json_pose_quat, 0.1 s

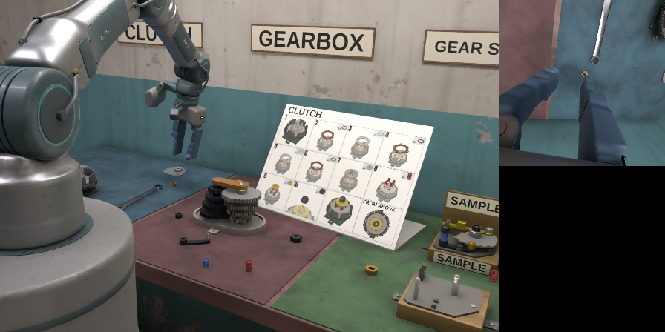R 621 415 123, -5 21 -98, -18 96 22, 37. Base. Camera -215 -680 497, 69 66 -29, 70 -71 2
{"arm": {"position": [0.621, 0.415, 0.123], "rotation": [0.013, 0.093, -0.990, -0.109], "gripper": 0.037}, "base": [0.000, 0.000, 0.000]}

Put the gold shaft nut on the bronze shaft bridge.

{"arm": {"position": [0.632, 0.459, 0.079], "rotation": [-0.008, -0.029, -0.992, -0.125]}}
